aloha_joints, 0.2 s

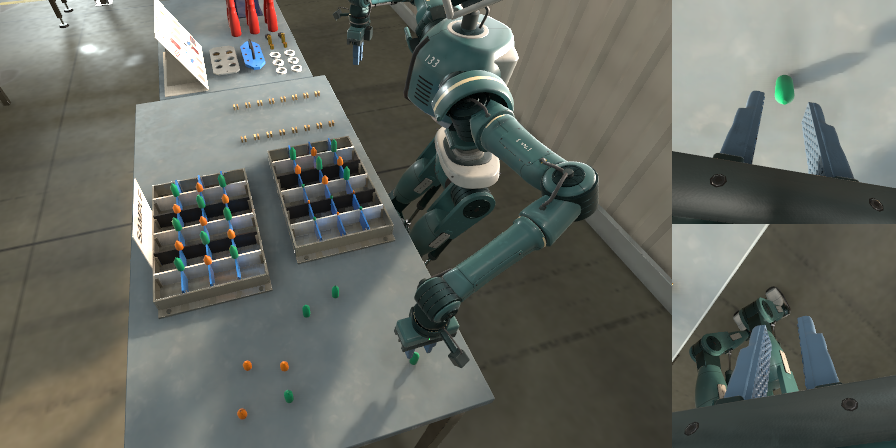R joints 117 97 -105 138 -83 101 64, 267 -358 171, 0 0 -100, -38 -93 0, 24. L joints 60 111 -85 87 -77 68 -102, 210 666 67, 0 0 -100, 97 25 0, 32. Torso joints 411. Base. Camera 398 1015 898, -3 -65 -76, -100 4 0
[1.043, 1.945, -1.484, 1.520, -1.346, 1.179, -1.783, 0.30, 2.046, 1.699, -1.832, 2.405, -1.450, 1.755, 1.113, 0.21, 0.411, 0.000, 0.000, 0.000]

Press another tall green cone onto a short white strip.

[1.040, 1.936, -1.498, 1.516, -1.346, 1.160, -1.781, 0.30, 2.046, 1.698, -1.832, 2.404, -1.449, 1.756, 1.114, 0.21, 0.411, 0.000, 0.000, 0.000]
